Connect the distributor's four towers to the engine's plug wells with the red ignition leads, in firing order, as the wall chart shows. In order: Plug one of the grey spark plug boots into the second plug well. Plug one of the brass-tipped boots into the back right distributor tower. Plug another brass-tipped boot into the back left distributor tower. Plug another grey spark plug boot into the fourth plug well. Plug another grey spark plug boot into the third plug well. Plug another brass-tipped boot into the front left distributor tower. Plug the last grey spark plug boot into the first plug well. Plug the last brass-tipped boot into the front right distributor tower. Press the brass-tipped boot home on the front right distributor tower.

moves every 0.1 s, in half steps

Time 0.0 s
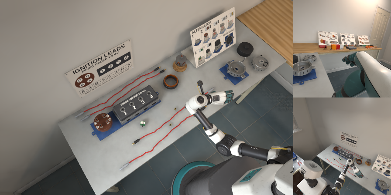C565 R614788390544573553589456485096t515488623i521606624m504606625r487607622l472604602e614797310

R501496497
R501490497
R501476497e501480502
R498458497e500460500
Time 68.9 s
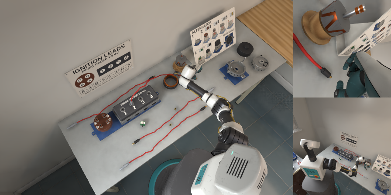C565 R589826446546589492518500598018t517524607i517570608m507544574r490540566l478539559e607775357

hold
hold
R497514499501496502500
R497530502500492504500
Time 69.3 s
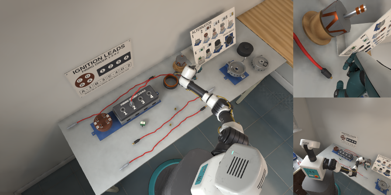C565 R589828446545589493516500599018t517524607i517570608m507544574r490540566l478539559e607775357

R496546500502488506500
R496546500502488506500
R497544499
R497534499
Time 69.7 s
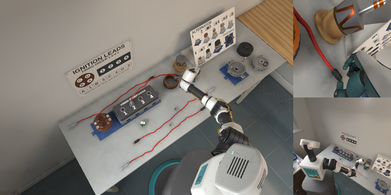C565 R588837447542591496510500600018t517524607i517570608m507544574r490540566l478539559e605778355

R498526497
R498518497
hold
hold
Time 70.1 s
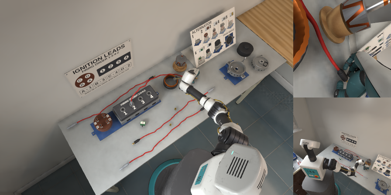C565 R588841447542591496510500600018t517524607i517570607m507544574r490540566l478539559e602779354

R501498497
hold
hold
Rt501505500i501495501
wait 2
Rt500502500i500495500
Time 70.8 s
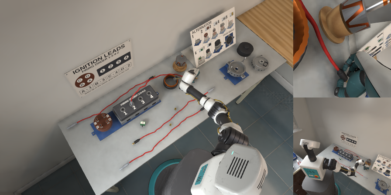C565 R588841447542591496510500600011t518528607i518566608m507544574r490540566l478539559e602779354

Ri500495500
Rt499497500i500495500
Ri501495500
Ri501495501
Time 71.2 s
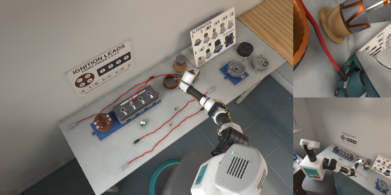C565 R588841447542591496510500600010t517526607i518560607m507544574r490540566l478539559e602779354

Ri500496501
Rt500499500i500496501
Ri500495500
hold
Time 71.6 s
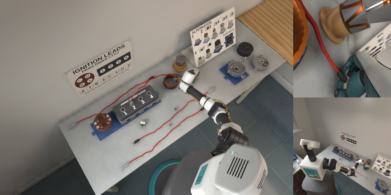C565 R588841447542591496510500600009t517525607i519555608m507544574r490540566l478539559e602779354

Rt500501500i500499500
Rt501509497i501494496m500500499r500500498l501500499
Rt502517494i503488492m500500497r500500497l501500497
Rt502520491i504484488
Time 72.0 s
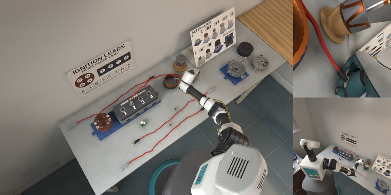C565 R588841447542591496510500600003t518531606i519554607m507544572r490540564l479539558e602779354

Ri504483488m500500497r500500497l501500497
Rt501517491i504480487m500500497r500500497l501500498
Rt501516492m500500497l500500498
Rm500500497r500500497l500500498
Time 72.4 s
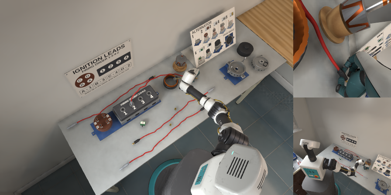C565 R588841447542591496510500600000t518534606i519554608m507544569r490540561l479539555e602779354

hold
R501498497m500500497r500501497l500501498
R503486501501502502500
R508468505m500500497l500501498
R508442509504504502500t501513492i504481486m500500497r499501498
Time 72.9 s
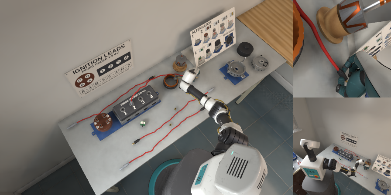C565 R588839447541591496511499599000t517534606i519554609m507544565r491541558l479540552e604778355

R500424504508506505500t501509494i503485489l500501498
R484412489510508508500t500504497i502489493m500501498
R466410469514510510500r500501499l500501499
R447422446517512513500t501506496i503487491r500502499
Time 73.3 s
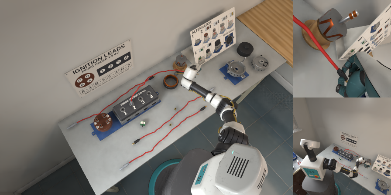C565 R586824446537593500516493599001t517534606i519554609m507545562r490542556l478541551e614772357

R437442426520514516500t501508494i504484489
R435462416522516519500t501510494i504483488
R439474415522518524500t501512492i505481486
R447482420523520526500t501514492i505480485
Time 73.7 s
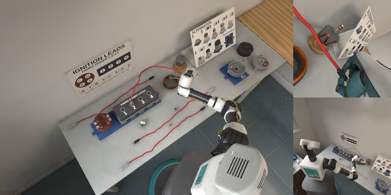C565 R574815432526596511527482595001t518534606i519554609m507545562r490543555l478542550e619774353

R457484428523520526500t501515491i505479484
R463484434522520527500
R469482437520520528500i505480484
R474482441521520529500
